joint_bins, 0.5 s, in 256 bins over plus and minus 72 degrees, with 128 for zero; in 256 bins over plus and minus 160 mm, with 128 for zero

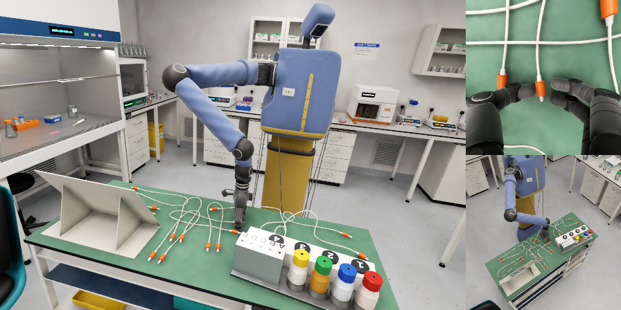R joints 91 31 -125 109 -55 -13 -27, 665 -154 3, 5 1 -100, -98 -18 -6, 24, tips 0 -24 159, 15 22 160, -15 22 160. Torso joints 908. Base. Camera 1572 50 718, -89 -25 -38, -29 95 6

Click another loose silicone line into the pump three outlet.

128 129 128 125 127 133 125 40 128 128 128 128 128 128 128 128 128 128 128 128 128
